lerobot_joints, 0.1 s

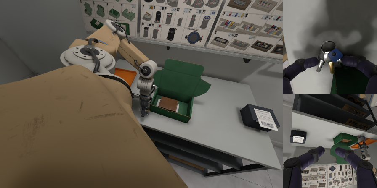R joints 89 61 -70 95 -73 31 -25, 427 -251 1087, 12 70 -70, -95 29 13, 20, tips 0 -18 146, 0 18 147. L joints 74 72 -113 123 -58 -24 7, 218 398 792, 0 0 -100, 61 79 0, 41, tips 0 29 130, 0 -28 131. Torso joints 528. Base. Head 66 50. Camera 50 70 1393, 26 59 -77, 91 -41 0
{"right_j1.pos": 89.4, "right_j2.pos": 60.6, "right_j3.pos": -69.9, "right_j4.pos": 95.0, "right_j5.pos": -73.2, "right_j6.pos": 31.4, "right_j7.pos": -25.0, "right_grip.pos": 16, "right_thumb_x.pos": 0.0, "right_thumb_y.pos": -18.4, "right_thumb_z.pos": 145.8, "right_index_x.pos": 0.0, "right_index_y.pos": 17.9, "right_index_z.pos": 146.6, "left_j1.pos": 74.4, "left_j2.pos": 72.4, "left_j3.pos": -113.1, "left_j4.pos": 123.1, "left_j5.pos": -58.3, "left_j6.pos": -24.5, "left_j7.pos": 7.3, "left_grip.pos": 32, "left_thumb_x.pos": 0.0, "left_thumb_y.pos": 28.9, "left_thumb_z.pos": 130.0, "left_index_x.pos": 0.0, "left_index_y.pos": -28.3, "left_index_z.pos": 130.6, "t1.pos": 527.7, "forward.pos": 0.0, "left.pos": 0.0, "turn_left.pos": 0.0, "pan.pos": 65.9, "tilt.pos": 50.0}

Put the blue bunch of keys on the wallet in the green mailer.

{"right_j1.pos": 89.4, "right_j2.pos": 60.6, "right_j3.pos": -69.9, "right_j4.pos": 95.1, "right_j5.pos": -73.1, "right_j6.pos": 31.3, "right_j7.pos": -25.0, "right_grip.pos": 16, "right_thumb_x.pos": 0.0, "right_thumb_y.pos": -18.6, "right_thumb_z.pos": 145.9, "right_index_x.pos": 0.0, "right_index_y.pos": 18.2, "right_index_z.pos": 146.8, "left_j1.pos": 75.1, "left_j2.pos": 74.4, "left_j3.pos": -112.9, "left_j4.pos": 123.7, "left_j5.pos": -58.9, "left_j6.pos": -23.8, "left_j7.pos": 6.1, "left_grip.pos": 20, "left_thumb_x.pos": 0.0, "left_thumb_y.pos": 25.4, "left_thumb_z.pos": 128.9, "left_index_x.pos": 0.0, "left_index_y.pos": -23.2, "left_index_z.pos": 129.2, "t1.pos": 527.7, "forward.pos": 0.0, "left.pos": 0.0, "turn_left.pos": 0.0, "pan.pos": 65.9, "tilt.pos": 50.0}
